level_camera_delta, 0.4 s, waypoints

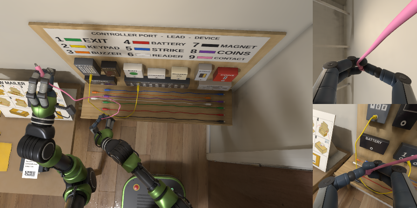R -284 1080 182, -26 39 88, 90 -22 37, 0, tips 0 -7 127, 12 4 128, -12 12 131. L -286 530 206, 29 -77 57, -3 59 80, 0, tips 0 6 126, 12 -4 128, -12 -13 131. Base. Camera 1268, -2 98 22, 100 2 0

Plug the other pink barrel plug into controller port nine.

R570478490544490468500t500509495i500497498m500483488 L554596501484503508500t500490493i500504496m500513493 B500500500
